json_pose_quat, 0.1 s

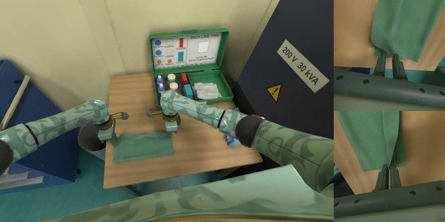R 402 -85 30, -21 6 -98, 98 -5 -21, 6. L 419 166 29, -20 -4 -98, -98 4 20, 15. Base. Head -11 56. Camera 105 -14 687, 55 -11 -83, -20 -98 0
{"right": {"position": [0.402, -0.085, 0.030], "rotation": [0.092, -0.723, -0.683, 0.055], "gripper": 0.006}, "left": {"position": [0.419, 0.166, 0.029], "rotation": [0.088, 0.689, -0.717, -0.055], "gripper": 0.015}, "base": [0.000, 0.000, 0.000], "head": [-0.199, 0.980]}

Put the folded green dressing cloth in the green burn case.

{"right": {"position": [0.406, -0.085, 0.030], "gripper": 0.014}, "left": {"position": [0.423, 0.166, 0.029], "gripper": 0.018}, "head": [-0.198, 0.980]}
